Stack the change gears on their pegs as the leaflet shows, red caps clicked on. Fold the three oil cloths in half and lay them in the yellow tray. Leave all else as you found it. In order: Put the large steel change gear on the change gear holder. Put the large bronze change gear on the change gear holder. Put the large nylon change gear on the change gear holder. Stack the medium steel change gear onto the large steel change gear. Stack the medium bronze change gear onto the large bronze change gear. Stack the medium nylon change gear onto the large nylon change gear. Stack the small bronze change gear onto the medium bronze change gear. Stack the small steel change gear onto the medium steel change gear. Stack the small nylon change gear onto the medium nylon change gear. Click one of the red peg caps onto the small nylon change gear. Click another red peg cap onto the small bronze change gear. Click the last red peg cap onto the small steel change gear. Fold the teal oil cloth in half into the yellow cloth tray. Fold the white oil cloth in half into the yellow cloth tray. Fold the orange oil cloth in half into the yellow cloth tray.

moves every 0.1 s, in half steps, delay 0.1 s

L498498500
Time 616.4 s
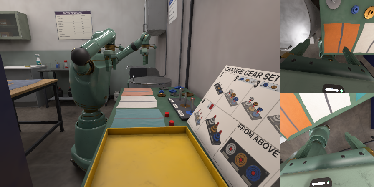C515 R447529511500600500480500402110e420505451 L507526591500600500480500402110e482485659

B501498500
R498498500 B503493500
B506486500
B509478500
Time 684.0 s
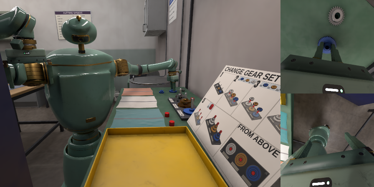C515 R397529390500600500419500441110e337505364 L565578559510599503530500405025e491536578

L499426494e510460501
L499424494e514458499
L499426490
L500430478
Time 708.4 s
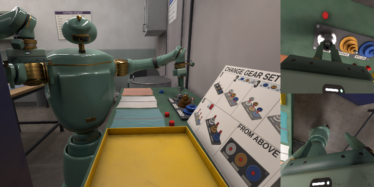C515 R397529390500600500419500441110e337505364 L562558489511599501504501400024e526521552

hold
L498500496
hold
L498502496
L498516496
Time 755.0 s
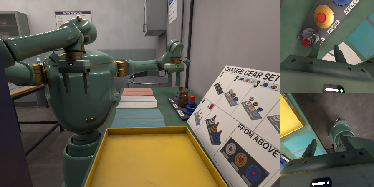C515 R435541403499600500402499520072e382509359 L545550472500600500409500458045e534523539

R536514519500526498500e545522506 L474504472500538500500
R534514517500526498500 L476504472500536502500
R532516519500526498500 L475506470500538502500
R530518520500526498495 L473506468498540500500
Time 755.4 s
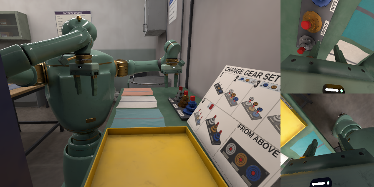C515 R443544406500600500408500539068e391512361 L540551466500600500401500485045e537524533

R528518522500526498500 L473508466498538500500e510496473
R526516522500526500497 L475508464500538500500e510492471
R526518522500526500500 L475508464500538500500
R526518522500528498497 L475510466500538500500
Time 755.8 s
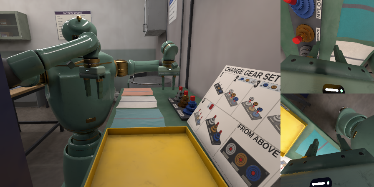C515 R449548411500600500417500556060e398516364 L534553459500600500401500514045e539524527

R526518522500528498500 L475510466500536500500
R526518522500526500497 L475510464498538500500e507500465
R526518522500526500500 L475510464498538500500e507498467
R526518524500526498497 L477508466500538500500e507500465
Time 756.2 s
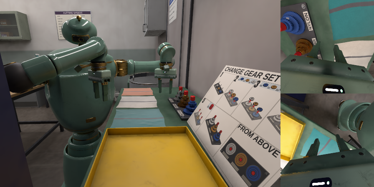C515 R454552416500600500430500572054e405520367 L529556451500600500409500541045e541524519

R526518522500526498500 L477510466500538500500
R526518522500526500497e525508516 L477508464498538500500
R524518522500526500500e523508516 L475510466500538502500
R524518522500526498500 L477512468500536500500e503504466
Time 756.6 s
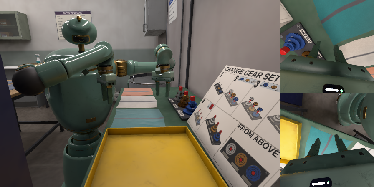C515 R460556420499600500446500584048e411522371 L524558443500600500424500566045e542526510

R524520520500526498500 L479512468500536500500e501500466
R522522518500526500496e519514514 L481514471500538500500e501512466
R522524518500526500500e517514515 L482518473498538500500
R520528518500526498500e517520515 L484524475498538500500
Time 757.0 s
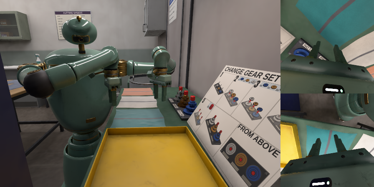C515 R465561424499600500464500593044e416526374 L520562437500600500445500584045e542528503

R520532518500526498500e515522515 L486526475500538500500
R517538517500526500500e513520513 L488530479500538500500
R517542515500526500500e511524511 L490534481500538500500
R513542515500526498500 L493536485500538500500
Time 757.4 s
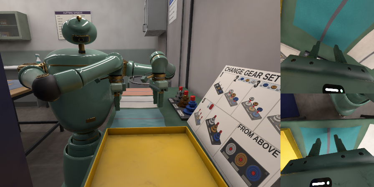C515 R469569428499600500483500598044e419530377 L517568432500600500471499596045e541535497

R511536511500522498500 L495536484500538500500
R509530507500518500500 L495534486498536500500
R504520506500510500500e502506504 L495524490498522500500
R502508504e498494498 L498512496500510498500
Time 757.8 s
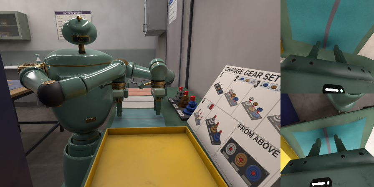C515 R471576430499600500496500600044e421535379 L517575429499600500495500600045e539542495

R500500500e498494496 L498504500
Re498498498
hold
hold
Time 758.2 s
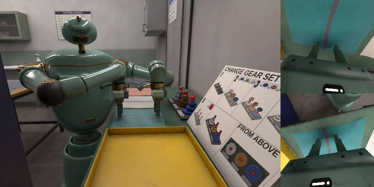C515 R471576429500600500496500600044e421534379 L516576429500600500496500600045e539543495

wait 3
R498498502
hold
R498498500
hold
hold
R498508502 L500508500
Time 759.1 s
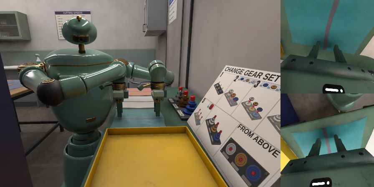C515 R471576429500600500496500600044e420534379 L516576429500600500496500600045e539543495

R496516502 L502516500
R496520502 L502520500
R498518502 L500520500
R498512502 L500514500
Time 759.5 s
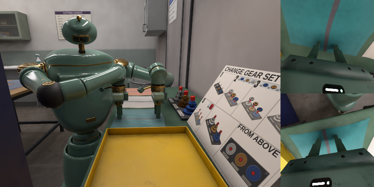C515 R471580430500600500495500600044e420536379 L517580429500600500496500600045e539546495

R498508500 L500508500
R498506500 L500506500
R498506500 L498506500
L498506500500500500497
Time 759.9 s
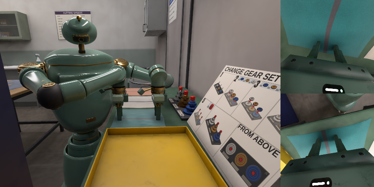C515 R471581430500600500496500600044e420537379 L517581429500600500496500600045e538547495

hold
R498506500500500500500
hold
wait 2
R498504500500500500491 L498504502500500502494
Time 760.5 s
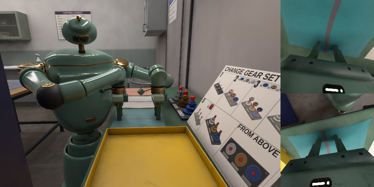C515 R471581430500600500496500600044e420537379 L517581429500600500496501600043e538547495

R498502500500500500490 L498502502500500502490
R500502500500500500492
L500502500502500500497
hold
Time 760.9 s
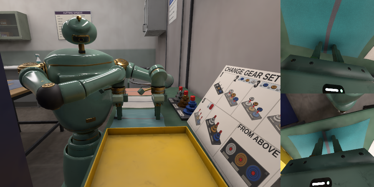C515 R471581430500600500496500600030e420537379 L517581429500600499496501600031e538547495

hold
hold
R500502500500500500494 L498502502500500500494
hold
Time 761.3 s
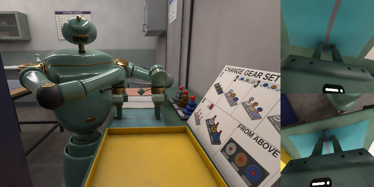C515 R471581430500600500496500600024e420537379 L517581428500600500496500600025e538547495

hold
hold
R500502500500500500494 L500502502500500500494
hold
hold
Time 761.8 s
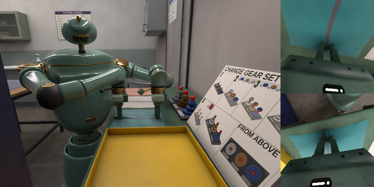C515 R471581430500600500496500600019e420537379 L517581429500600499496501600019e538547496

hold
R500502500500500500493 L500502500502500500493
hold
hold
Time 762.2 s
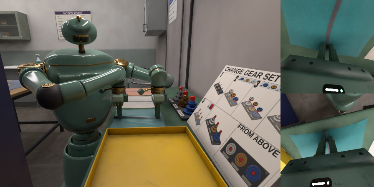C515 R471581430500600500496500600013e420537379 L517581428500600500496500600012e538547495

hold
R500502500500500500496 L500502502500500500496
hold
hold
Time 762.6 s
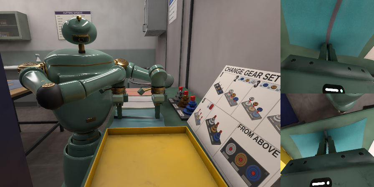C515 R471581430500600500496500600008e420537379 L517581428500600500496500600007e538547495

hold
R498502500500500500495 L500502502500500500495
hold
hold
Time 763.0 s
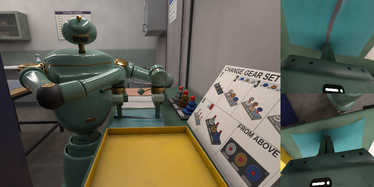C515 R471581430500600500496500600002e420537379 L517581429500600499496501600000e538547495

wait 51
R500498500 L498496502
R500494500 L498490502502500500510
R498490500 L500486500
R498488502 L500484500500500500540
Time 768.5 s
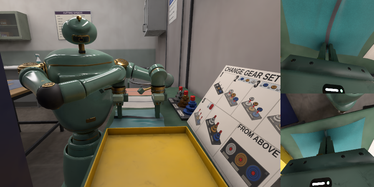C515 R471580430500600500496500600002e420536379 L517580429500600500496500600010e539545495

R498488500 L498488500
R500488500 L500492500
R500490500 L500496500
R500492500
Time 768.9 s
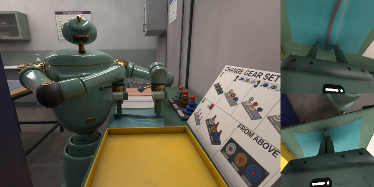C515 R471578430500600500496500600002e420535378 L517578428500600500496500600050e539544495

R500494502 L498500502
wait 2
R498500500 L500500500
hold
L494504501
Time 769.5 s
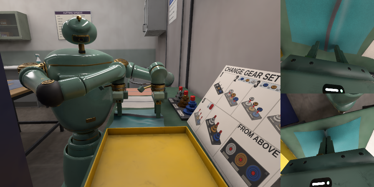C515 R471577430500600500496500600002e420534378 L517578429500600500496500600050e539544495

L490508501
L490510501
L490510501
L494508503
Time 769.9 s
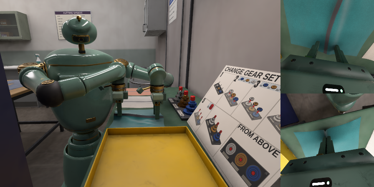C515 R471577430500600500496500600002e420535378 L515580429500600500496500600050e538546495

L498506502
L500504500
L498504500
hold
hold
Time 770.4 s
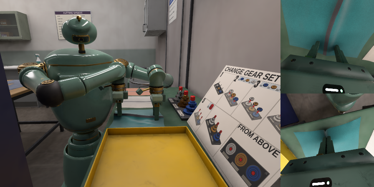C515 R471577430500600500496500600002e420535378 L515581429500600500496500600050e538546495

L498504500500500500493
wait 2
L498504500502500500504
hold
L500504502500500500490
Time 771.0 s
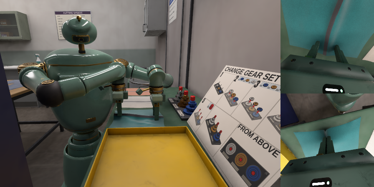C515 R471577430500600500496500600002e420535378 L515581429500600500496500600045e538546495

L498504502500500500494
hold
L500504500502500502503
Le498510498
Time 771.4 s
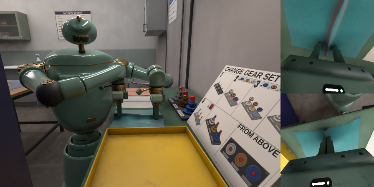C515 R471577430500600500496500600002e420535378 L515581429500600499496501600040e538546495

hold
hold
L500504500500500498493
hold
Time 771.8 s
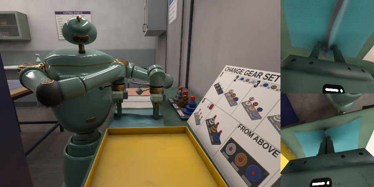C515 R471577430500600500496500600002e420535378 L515581429500600500496500600040e538547495

hold
hold
L498504502502500500496
hold
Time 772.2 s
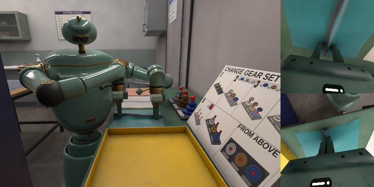C515 R471577430500600500496500600002e420535378 L515581429500600499496501600030e538547495

hold
L498504502500500502493
hold
hold
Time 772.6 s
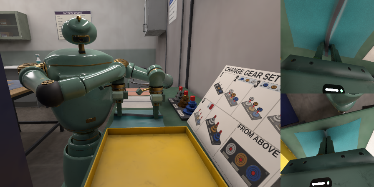C515 R471577430500600500496500600002e420535378 L515581429500600499496501600024e538547495

L500504502502500500495
hold
hold
L500502502500500500494
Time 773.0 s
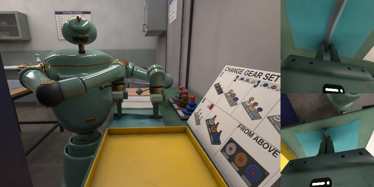C515 R471577430500600500496500600002e420535378 L515581429500600500496500600019e538547495

hold
hold
L498502502502500500496
hold
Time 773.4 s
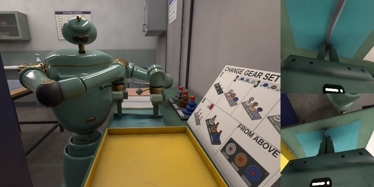C515 R471577430500600500496500600002e420535378 L515581429500600500496500600011e538547495

L498502502500500500500
hold
L500502502500500500496
hold
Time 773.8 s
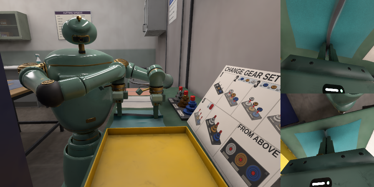C515 R471577430500600500496500600002e420535378 L515581429500600500496500600010e538547495

hold
hold
L498502500500500500495
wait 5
R502480500 L500482500
R502462498 L502462500
